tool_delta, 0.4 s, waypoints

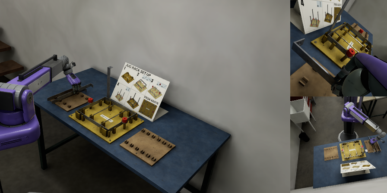R -410 1018 1757, -3 100 8, 82 7 -57, 0, tips 15 39 122, 20 54 121, 5 53 122, -12 52 119, -27 75 108. Base. Camera 1105, 4 50 86, 100 -9 0

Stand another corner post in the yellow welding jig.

R521575423531524463500t501512495i500495498m500496498r500499500l500500500 B500500500
